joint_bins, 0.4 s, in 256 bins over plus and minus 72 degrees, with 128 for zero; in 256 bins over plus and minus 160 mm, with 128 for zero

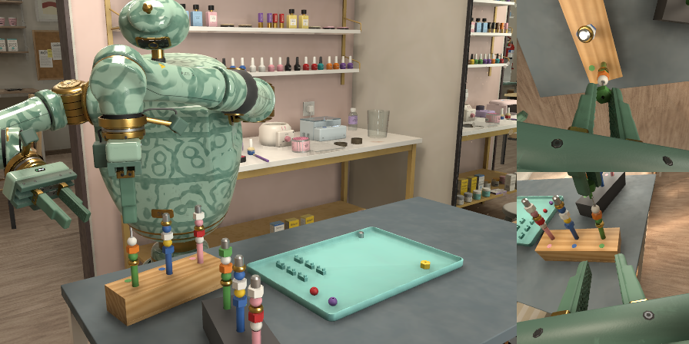R joints 86 39 -75 101 -109 42 -17, 602 -20 142, 39 77 -50, 89 -45 1, 30. L joints 112 4 -89 37 136 -122 4, 663 103 172, -1 0 -100, 95 31 -1, 16. Torso joints 228. Base. Camera 1378 374 410, -97 -9 -23, -9 100 -1

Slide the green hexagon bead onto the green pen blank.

128 128 128 128 128 128 128 69 126 129 128 131 125 131 127 0 128 128 128 128
